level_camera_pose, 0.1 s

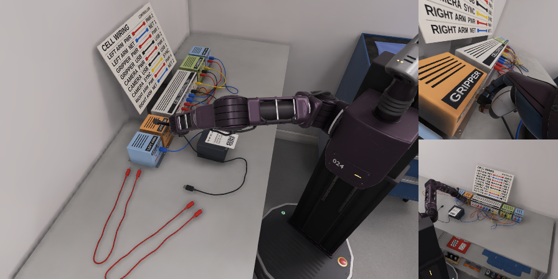R -144 782 774, -30 94 14, 25 -6 97, 12, tips 12 26 105, 19 50 105, 4 49 105, -9 36 47, -19 35 42. Base. Camera 831, 0 73 68, 100 0 0
R464696443470594514525494597012t500500500i500500500m500500500r500500500l500500500 B500500500

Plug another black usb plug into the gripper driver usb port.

R462696444470594514525494597001t502525490i499490497m500487494
